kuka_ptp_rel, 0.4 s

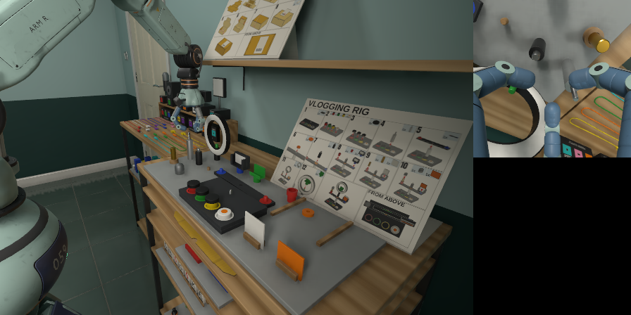R joints -43 37 81 -7 57 -68, 412 392 960, -1 -1 -100, -41 91 -1, 39, tips 0 -28 133, 24 13 132, -23 14 133. Torso joints 279. Base. Camera 281 -512 1195, 30 89 -35, 95 -32 1

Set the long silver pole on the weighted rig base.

PTP_REL {A1 -2.88, A2 4.40, A3 -6.63, A4 -0.13, A5 2.51, A6 2.71}
GRIP(38.9)
